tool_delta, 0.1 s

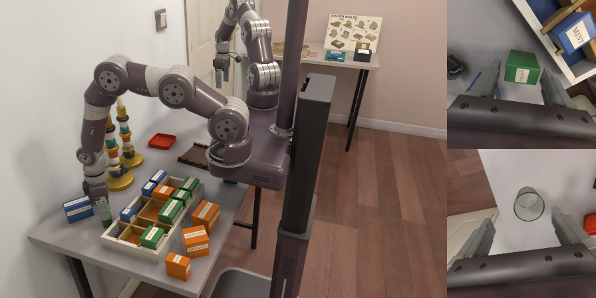R 0 575 1563, 0 100 0, -35 0 -94, 94. L -395 745 818, 0 100 0, 34 0 -94, 67. Base. Camera 813, 0 53 85, 100 -1 0

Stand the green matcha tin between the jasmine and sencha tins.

R501500500 L500500504500500500500 B500500500
